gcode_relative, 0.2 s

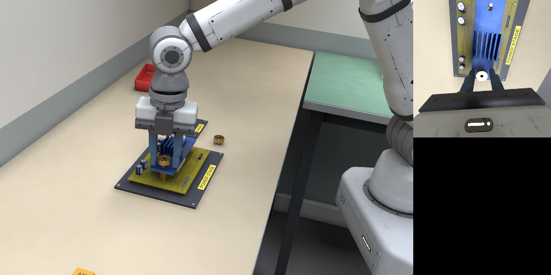R 607 60 64, -1 0 -100, -99 14 1, 33. Base. Camera 620 831 540, -10 -87 -48, -99 6 9

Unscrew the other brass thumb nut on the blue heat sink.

G91 G1 X0.1 Y-0.4 Z0.0 A0.2 B0.0 C-6.9 S0.2
